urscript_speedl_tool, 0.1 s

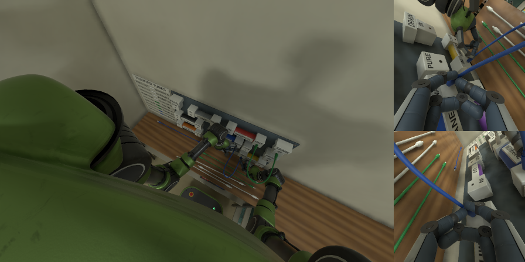R 312 918 270, -54 40 74, 13 -83 55, 0, tips 0 5 140, 12 17 146, -12 -19 99. L 233 794 319, 74 67 1, -64 72 -26, 0, tips 0 1 139, 12 -11 145, -12 22 98. Base. Camera 1795, 0 87 50, 100 0 0

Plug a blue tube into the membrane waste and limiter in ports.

speedl(in_tool([-0.011, 0.012, 0.001, -0.02, 0.00, -0.02]), a=5) # right
rq_move(255) # right
set_thumb([0.000, 0.000, 0.000]) # right
set_index([0.000, 0.000, 0.000]) # right
set_middle([0.000, 0.000, 0.000]) # right
speedl(in_tool([-0.006, -0.011, -0.001, 0.02, -0.02, 0.02]), a=5) # left
rq_move(255) # left
set_thumb([0.000, 0.000, 0.000]) # left
set_index([0.000, 0.000, 0.000]) # left
set_middle([0.000, 0.000, 0.000]) # left
set_base([-0.004, 0.000, 0.00])
